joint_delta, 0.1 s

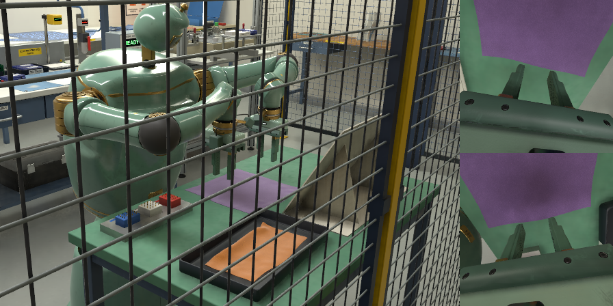R joints 108 7 -84 111 133 -117 55, 395 33 85, 0 0 -100, 100 -3 0, 41. L joints 130 63 -108 136 131 -102 12, 400 242 83, 1 0 -100, -100 3 -1, 40. Torso joints 178. Base. Camera 1254 -1070 615, -57 75 -32, 79 61 3

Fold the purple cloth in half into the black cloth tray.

R442506483519433504501500 L444503485512418536503500 B500500500
